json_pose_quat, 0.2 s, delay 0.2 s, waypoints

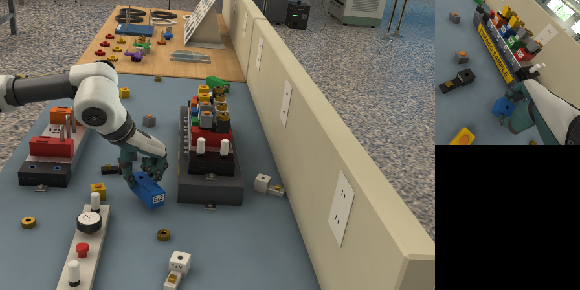R 497 -621 47, 0 0 -100, 97 23 0, 26, tips 15 26 124, 24 67 125, 7 67 125, -10 41 57, -21 40 53. Base. Camera 241 -1452 564, 41 80 -44, 91 -41 10
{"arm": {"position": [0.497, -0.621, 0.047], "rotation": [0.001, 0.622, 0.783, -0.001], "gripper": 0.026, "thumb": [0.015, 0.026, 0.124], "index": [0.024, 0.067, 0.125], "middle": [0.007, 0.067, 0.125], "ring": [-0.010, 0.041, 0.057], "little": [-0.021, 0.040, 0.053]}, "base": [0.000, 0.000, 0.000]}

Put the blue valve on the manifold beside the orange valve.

{"arm": {"position": [0.525, -0.551, 0.085], "rotation": [0.001, 0.720, 0.693, 0.002], "gripper": 0.012, "thumb": [0.018, 0.055, 0.113], "index": [0.022, 0.051, 0.120], "middle": [0.006, 0.053, 0.119], "ring": [-0.010, 0.043, 0.056], "little": [-0.022, 0.042, 0.051]}}
